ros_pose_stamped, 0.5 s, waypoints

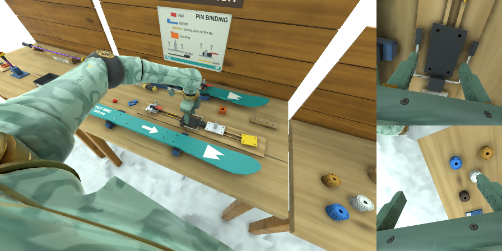R 432 -389 257, -1 0 -100, 100 -3 -1, 110. L 550 256 61, -1 0 -100, 100 7 -1, 64. Base. Head 28 51. Camera 118 36 578, 56 30 -77, 47 -88 0
right_pose: {position: {x: 0.4318, y: -0.3890, z: 0.2575}, orientation: {x: -0.717, y: -0.697, z: 0.004, w: 0.004}}
right_gripper: {position: 0.1100}
left_pose: {position: {x: 0.5500, y: 0.2562, z: 0.0606}, orientation: {x: -0.683, y: -0.730, z: 0.003, w: 0.005}}
left_gripper: {position: 0.0635}
base: {forward: 0.0000, left: 0.0000, turn_left: 0.000}
head: {pan: 0.490, tilt: 0.881}

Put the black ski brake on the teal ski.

right_pose: {position: {x: 0.4323, y: -0.3892, z: 0.2572}, orientation: {x: -0.716, y: -0.698, z: 0.003, w: 0.003}}
left_pose: {position: {x: 0.5573, y: 0.2511, z: 0.0285}, orientation: {x: -0.680, y: -0.734, z: 0.003, w: 0.005}}
